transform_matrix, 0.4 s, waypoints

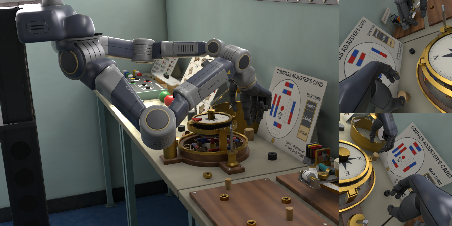R 573 -250 150, 0 -1 -100, 81 58 0, 21, tips 15 29 124, 23 65 126, 6 65 125, -10 40 66, -22 39 60. L 639 -24 122, 0 -1 -100, -53 84 -1, 42, tips 15 -18 124, 24 -75 126, 7 -75 125, -10 -40 66, -22 -39 60. Base. Camera -53 -1599 588, 25 93 -26, 96 -28 -6
right matrix: -0.581 0.814 -0.001 0.573 0.814 0.581 -0.006 -0.250 -0.004 -0.004 -1.000 0.150; gripper: 0.021; thumb: 0.015 0.029 0.124; index: 0.023 0.065 0.126; middle: 0.006 0.065 0.125; ring: -0.010 0.040 0.066; little: -0.022 0.039 0.060
left matrix: -0.845 -0.535 0.001 0.639 -0.535 0.845 -0.009 -0.024 0.004 -0.008 -1.000 0.122; gripper: 0.042; thumb: 0.015 -0.018 0.124; index: 0.024 -0.075 0.126; middle: 0.007 -0.075 0.125; ring: -0.010 -0.040 0.066; little: -0.022 -0.039 0.060
base: 0.000 0.000 0.000

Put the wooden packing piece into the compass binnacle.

right little: -0.021 0.039 0.060
left matrix: -0.702 -0.712 0.000 0.669 -0.712 0.702 0.006 -0.010 -0.004 0.004 -1.000 0.066; thumb: 0.015 -0.019 0.124; little: -0.021 -0.039 0.059
